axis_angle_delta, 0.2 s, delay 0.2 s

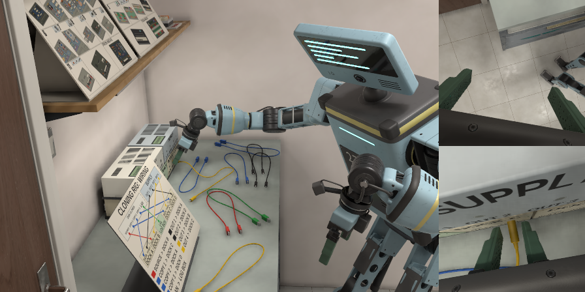R 508 -719 51, 43 -25 -87, -52 -86 0, 28. L 460 338 223, 16 -25 -96, -85 -53 0, 110. Base. Camera 1082 1190 900, -35 -86 -37, -92 39 -5

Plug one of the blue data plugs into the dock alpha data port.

right position: -1.0 1.3 2.5; rotation: -0.10 0.34 0.94 2.6
left position: 0.0 0.0 0.0
base: 0.0 0.0 0.0
